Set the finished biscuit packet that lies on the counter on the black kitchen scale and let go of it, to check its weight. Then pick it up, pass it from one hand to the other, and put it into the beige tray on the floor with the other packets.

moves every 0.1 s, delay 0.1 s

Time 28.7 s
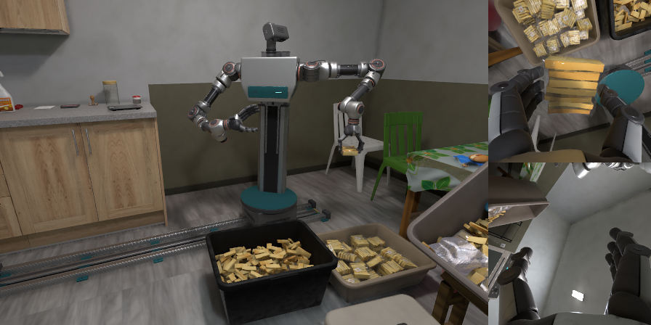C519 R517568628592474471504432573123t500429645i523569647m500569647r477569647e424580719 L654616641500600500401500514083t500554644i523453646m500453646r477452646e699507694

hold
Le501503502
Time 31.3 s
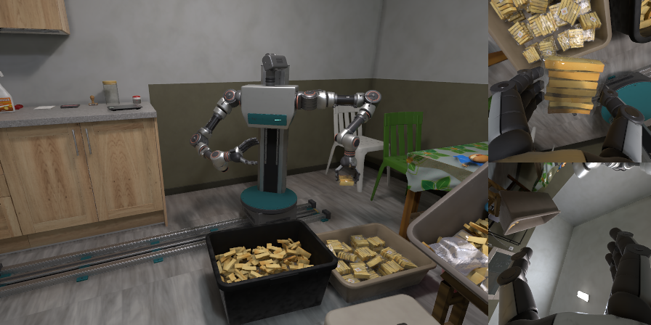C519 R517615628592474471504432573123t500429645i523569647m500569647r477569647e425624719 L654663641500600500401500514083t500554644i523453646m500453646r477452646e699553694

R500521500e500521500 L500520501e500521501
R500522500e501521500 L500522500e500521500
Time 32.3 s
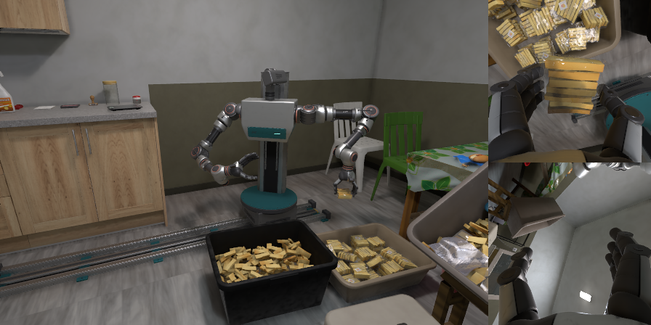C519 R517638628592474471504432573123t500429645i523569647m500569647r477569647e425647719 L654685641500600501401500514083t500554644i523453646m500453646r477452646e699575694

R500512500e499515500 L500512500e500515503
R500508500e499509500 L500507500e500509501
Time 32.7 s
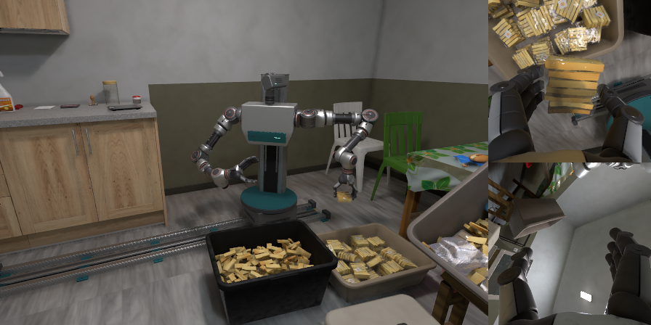C519 R517642628592474471504432573123t500429645i523569647m500569647r477569647e425653719 L654690641500600500401500514083t500554644i523453646m500453646r477452646e699582695

hold
L500500500
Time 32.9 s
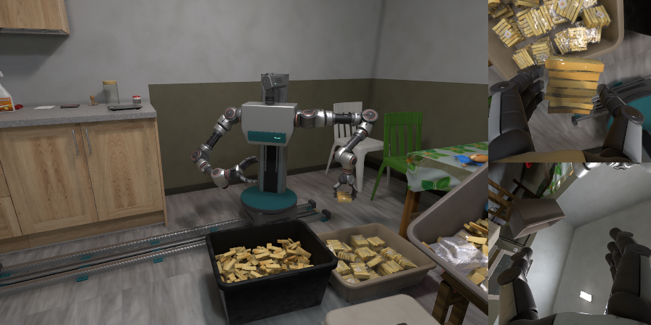C519 R517642628592474471504432573123t500429645i523569647m500569647r477569647e425653719 L654690641500600500401500514083t500554644i523453646m500453646r477452646e699582695

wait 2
L503504497
L506510493
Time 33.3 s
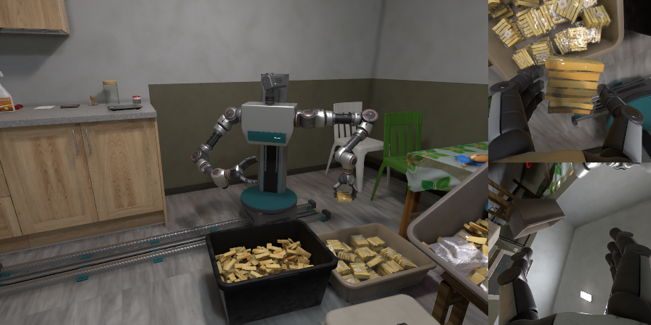C519 R517642628592474471504432573123t500429645i523569647m500569647r477569647e425653719 L654690641500600500401500514083t500554644i523453646m500453646r477452646e699582695

R500501500 L510517488
L514523483
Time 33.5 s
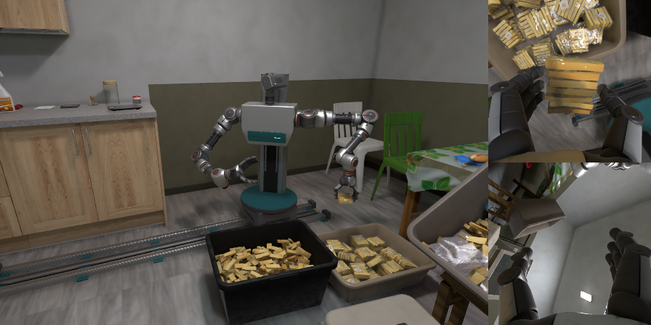C519 R517642628592474471504432573123t500429645i523569647m500569647r477569647e425653719 L656693639500600500401500514083t500554644i523453646m500453646r477452646e699583693

L519529478
L523534475
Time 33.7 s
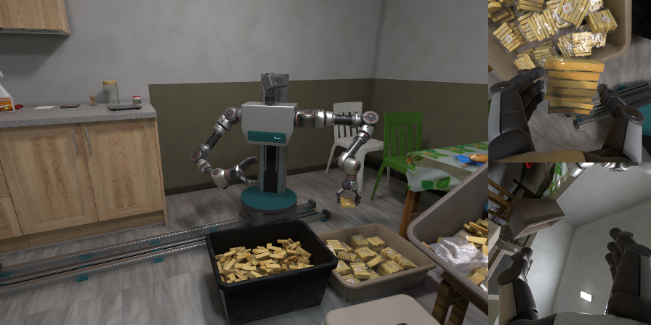C519 R517642628592474471504432573123t500429645i523569647m500569647r477569647e425653719 L660698635500600501401500514083t500554644i523454646m500453646r477452646e698584689

L524537473
L525538472
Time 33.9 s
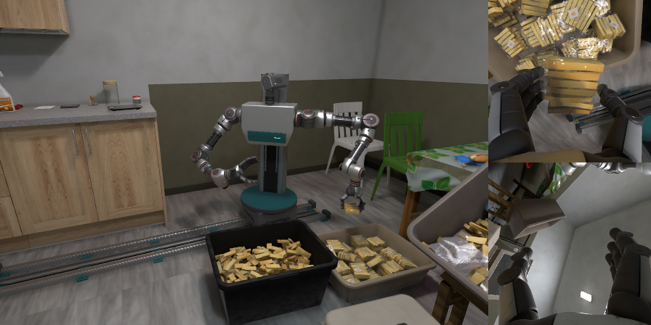C519 R517642628592474471504432573123t500429645i523569647m500569647r477569647e425653719 L665706629500600501401499514083t500554644i523454646m500453646r477452646e696587683

L525538471499500499500
L525538471
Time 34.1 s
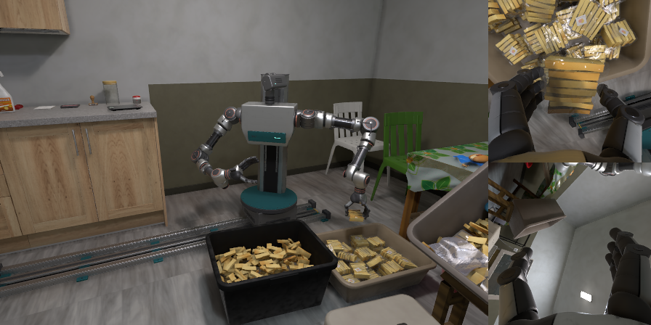C519 R517642628592474471504432573123t500429645i523569647m500569647r477569647e425653719 L670715623499600501401499514083t500554644i523454646m500453646r477452646e694590675

L524539473
L523540474e475525462
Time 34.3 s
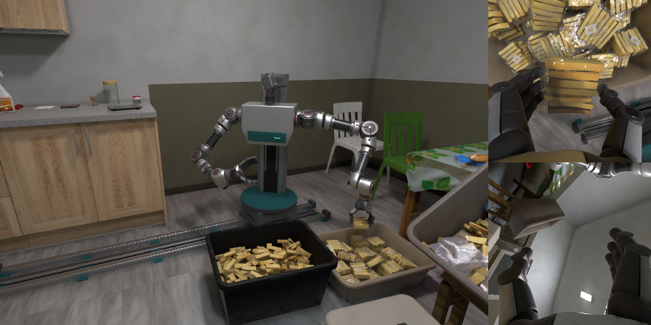C519 R517642628592474471504432573123t500429645i523569647m500569647r477569647e425653719 L676723616500600501401500514083t500554644i523454646m500453646r477452646e690595668

L519542477
L515544482
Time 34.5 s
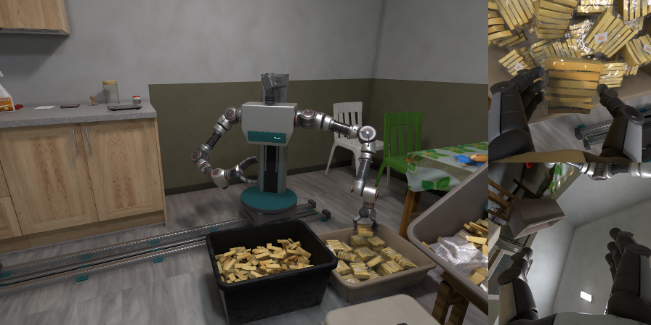C519 R517642628592474471504432573123t500429645i523569647m500569647r477569647e425653719 L680732611500600500401500514083t500554644i523454646m500453646r477452646e685600660

L510543490
L506539494
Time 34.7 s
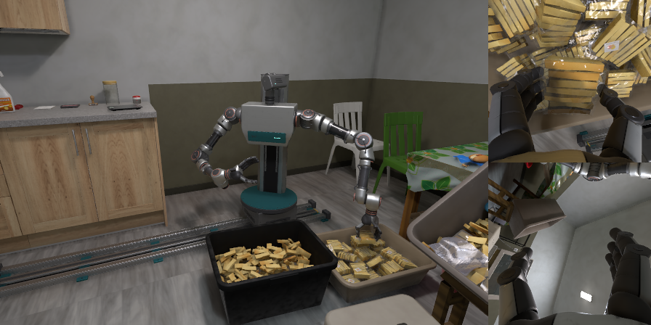C519 R517642628592474471504432573123t500429645i523569647m500569647r477569647e425653719 L683742608500600500401500514083t500554644i523454646m500453646r477452646e678608653

L503533498
L501528500
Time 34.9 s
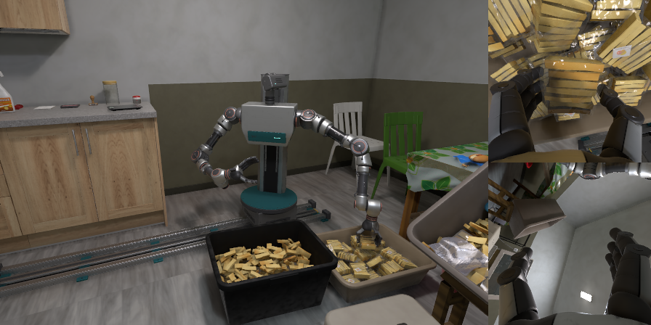C519 R517642628592474471504432573123t500429645i523569647m500569647r477569647e425653719 L684750607500600500401500514083t500554644i523454646m500453646r477452646e672617650

L500521500
L500515500
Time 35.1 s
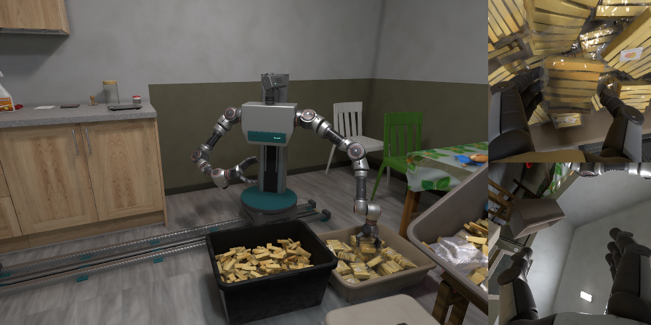C519 R517642628592474471504432573123t500429645i523569647m500569647r477569647e425653719 L684756607500600500401500514083t500554644i523454646m500453646r477452646e668624650

L500508500
hold
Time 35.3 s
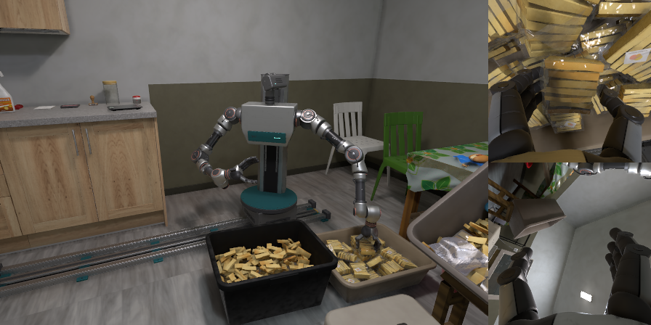C519 R517642628592474471504432573123t500429645i523569647m500569647r477569647e425653719 L684759607500600500401500514083t500554644i523454646m500453646r477452646e665628650

hold
hold
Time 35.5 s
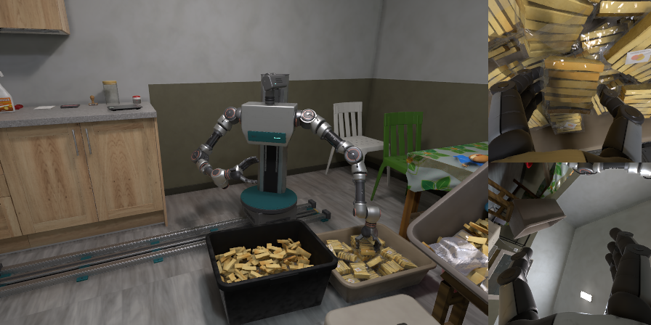C519 R517642628592474471504432573123t500429645i523569647m500569647r477569647e425653719 L684759607500600500401500514083t500554644i523454646m500453646r477452646e665629650

L500502500
L500504500
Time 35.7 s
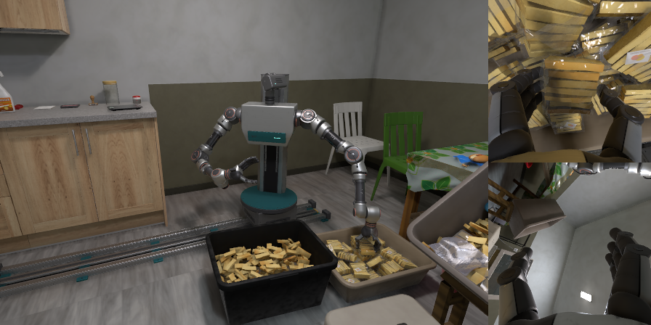C519 R517642628592474471504432573123t500429645i523569647m500569647r477569647e425653719 L684759607500600500401500514083t500554644i523454646m500453646r477452646e665629650

L500505500
L500505500
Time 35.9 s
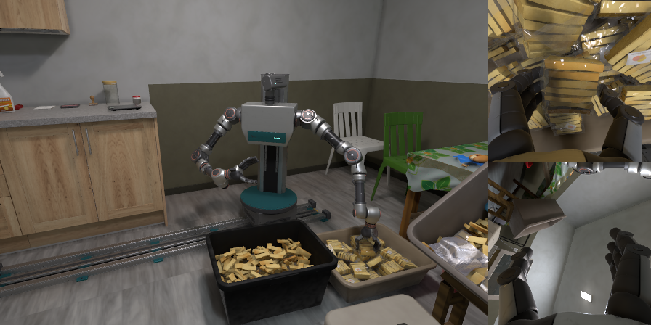C519 R517642628592474471504432573123t500429645i523569647m500569647r477569647e425653719 L684760607500600500401500514083t500554644i523454646m500453646r477452646e664630650

L500506500
L500506500
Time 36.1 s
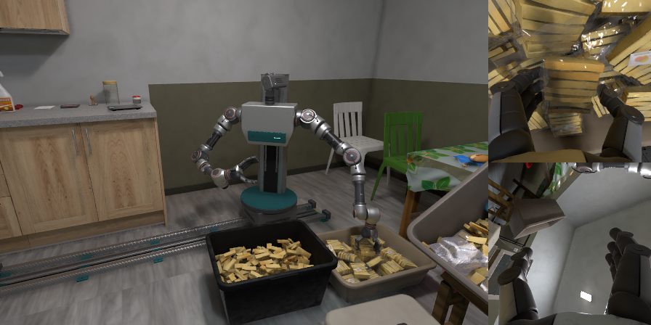C519 R517642628592474471504432573123t500429645i523569647m500569647r477569647e425653719 L684761607500600500401500514083t500553644i523454646m500453646r477452646e663631650

L500499500
hold
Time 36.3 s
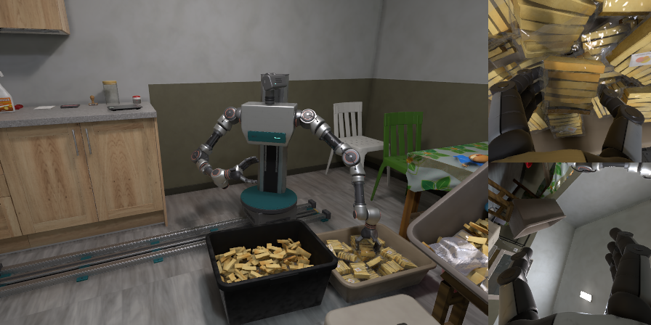C519 R517642628592474472504432573123t500429645i523569647m500569647r477569647e425653719 L684762607500600500401500514083t500553644i523454646m500453646r477452646e662633650

hold
hold
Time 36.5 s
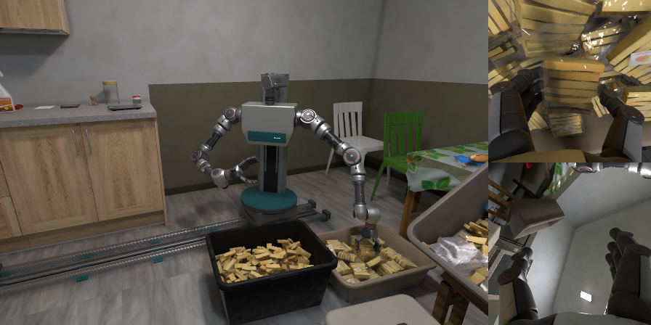C519 R517642628592474471504432573123t500429645i523569647m500569647r477569647e425653719 L684761607500600500401500514083t500553644i523454646m500453646r477452646e663632650

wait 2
Lt500492501i500504500m500504500r500504500
Lt500497500i500501500m500501500r500501500
L500499500t500501500i500499500m500499500r500499500
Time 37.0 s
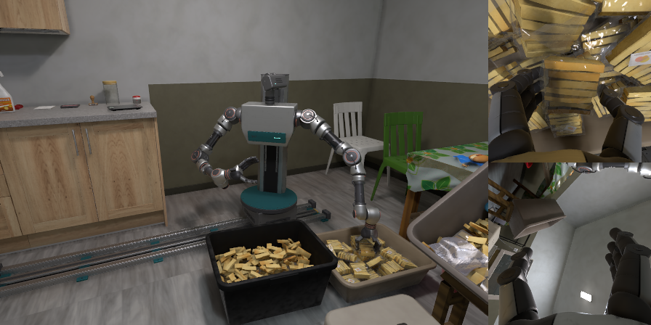C519 R517642628592474471504432573123t500429645i523569647m500569647r477569647e425653719 L684761607500600500401500514083t500554644i523454646m500453646r477452646e663632650

Lt500501500i500499500m500499500r500499500
Lt500502500i500498500m500498500r500498500
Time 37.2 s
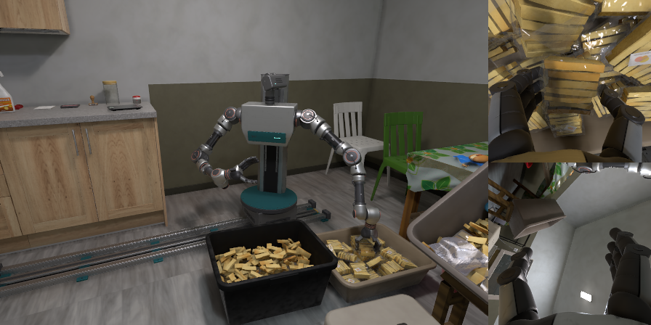C519 R517642628592474471504432573123t500429645i523569647m500569647r477569647e425653719 L684761607500600500401500514086t500555644i523452646m500452646r477451646e663632650

L500499500t500502500i500498500m500498500r500498500
L500493500t500504500i500493500m500493500r500494500
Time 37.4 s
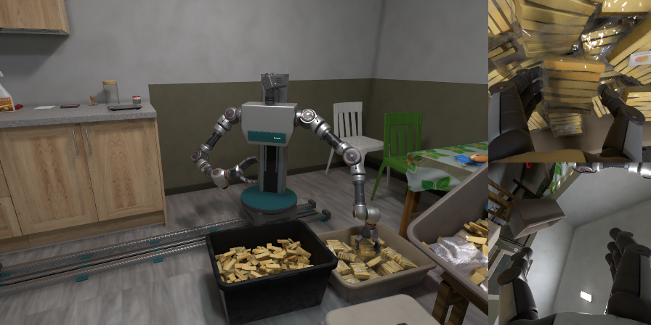C519 R517642628592474471504432573123t500429645i523569647m500569647r477569647e425653719 L684761607500600500401500514088t500556644i523451646m500450646r477450646e663631650

L500484500t500510500i500488500m500489500r500490500
L500474500t500510500i500486500m500487500r500487500
